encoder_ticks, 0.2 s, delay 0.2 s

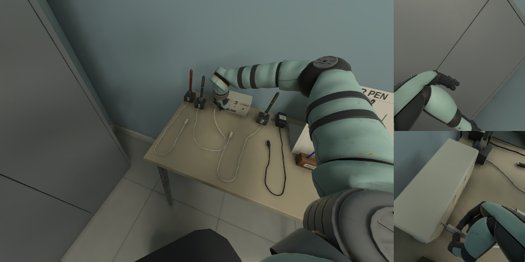R joints 100 66 -107 79 -113 75 -14, 629 -378 859, 65 8 -75, -60 -55 -58, 1, tips 15 28 90, 15 47 92, 5 37 54. L joints 41 118 22 135 -141 82 -40, 434 259 1338, 86 -50 -7, -51 -86 -4, 81, tips 13 10 103, 18 -89 104, 3 -89 105. Torso joints 191. Base. Head -24 39. Camera 169 -33 1307, 57 -31 -76, -40 -91 8
3182,2798,825,2949,765,2905,1889,1,15,28,90,15,47,92,5,37,54,2510,3395,2294,3586,446,2981,1595,81,13,10,103,18,-89,104,3,-89,105,191,0,0,2048,1777,2495

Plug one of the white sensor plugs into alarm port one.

3173,2788,829,2907,780,2902,1858,0,20,55,70,22,23,70,5,37,53,2502,3403,2296,3584,448,2972,1604,81,13,10,103,18,-89,104,3,-89,105,191,0,0,2048,1777,2495
